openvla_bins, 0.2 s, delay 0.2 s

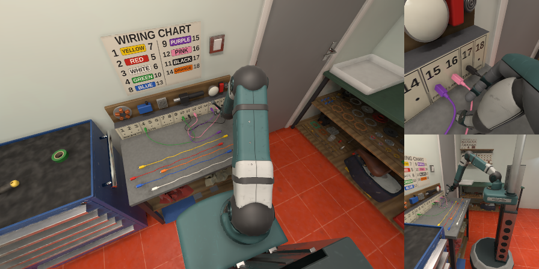R 95 -140 1037, -49 21 84, 66 -54 52, 8, tips 15 31 124, 15 64 126, 6 43 71. Base. Camera 828, 0 -60 -80

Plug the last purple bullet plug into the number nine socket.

128 136 122 130 135 69 20 128 128 128 128 128 128 128 128 129 128 128 128
